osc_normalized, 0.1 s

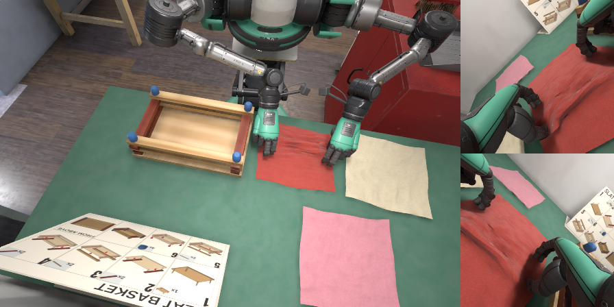R 526 23 817, 5 -1 -100, 100 5 5, 42, tips 15 17 125, 24 74 125, 6 74 125, -10 40 66, -21 39 60. L 542 222 820, 6 -1 -100, -96 26 -6, 43, tips 15 -17 125, 24 -75 126, 6 -75 126, -10 -40 66, -21 -39 59. Base. Camera 950 -67 1511, -48 -4 -88, -10 100 1

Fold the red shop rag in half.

[0.002, 0.004, -0.001, 0.000, 0.000, 0.000, -0.11, 0.000, 0.000, 0.000, 0.000, 0.000, 0.000, 0.000, 0.000, 0.000, 0.000, 0.000, 0.000, 0.000, 0.000, 0.000, 0.009, -0.002, -0.008, 0.000, 0.000, 0.000, 0.12, 0.000, 0.000, 0.000, 0.000, 0.000, 0.000, 0.000, 0.000, 0.000, 0.000, 0.000, 0.000, 0.000, 0.000, 0.000, 0.000, 0.000, 0.000]
